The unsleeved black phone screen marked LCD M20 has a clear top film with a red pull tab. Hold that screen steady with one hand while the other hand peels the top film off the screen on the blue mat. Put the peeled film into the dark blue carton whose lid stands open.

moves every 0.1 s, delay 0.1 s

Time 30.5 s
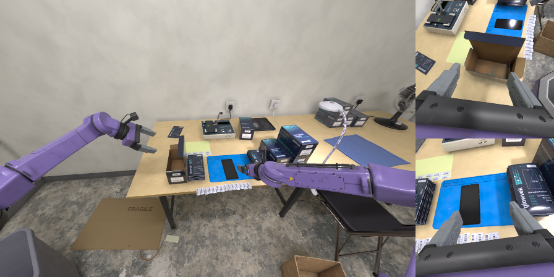C537 R548633372486564575598500519090e613558284 L435600379563568537525527407090e383568277

hold
hold
hold
hold
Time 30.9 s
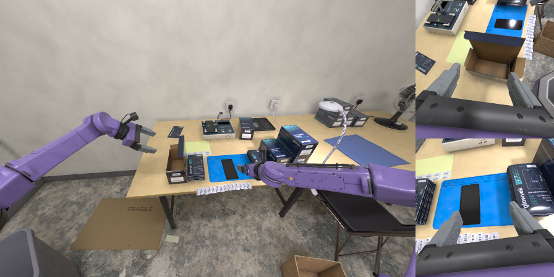C537 R548633372486564575598500519090e613558284 L435600379563568537525527407090e383568277

done
